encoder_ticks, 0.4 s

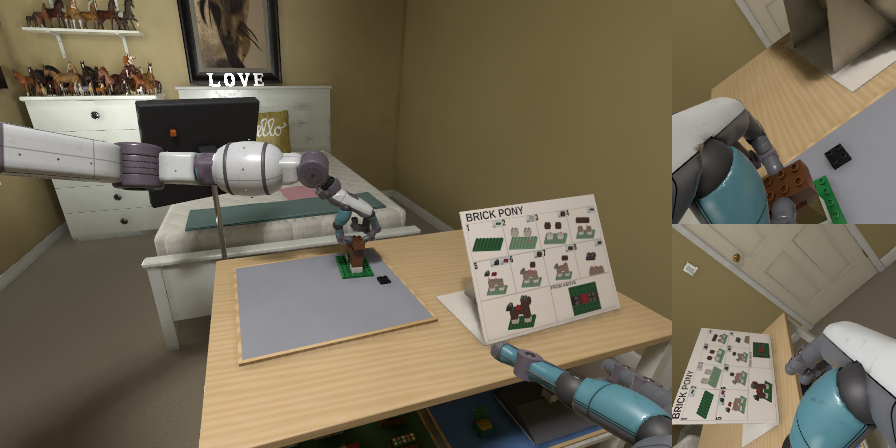R joints 16 44 27 104 80 -54 63, 670 -533 252, 52 82 -24, 76 -57 -31, 119, tips 21 -14 152, 30 130 154, 6 130 155. L joints 89 25 -72 69 59 -54 16, 922 43 107, 1 -1 -100, -88 47 -1, 13, tips 25 -35 133, 26 -81 135, 8 -56 79. Torso joints 494. Base. Camera 303 -574 541, 60 69 -40, 75 -66 0
2229,2547,2361,3235,2953,1430,2763,119,21,-14,152,30,130,154,6,130,155,3057,2332,1230,2835,2716,1438,2227,13,25,-35,133,26,-81,135,8,-56,79,494,0,0,2048

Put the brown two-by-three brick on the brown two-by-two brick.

2230,2547,2361,3235,2952,1430,2764,119,21,-14,152,30,130,154,6,130,155,3060,2330,1215,2826,2724,1449,2225,0,26,-50,127,29,-65,129,8,-55,79,493,0,0,2048
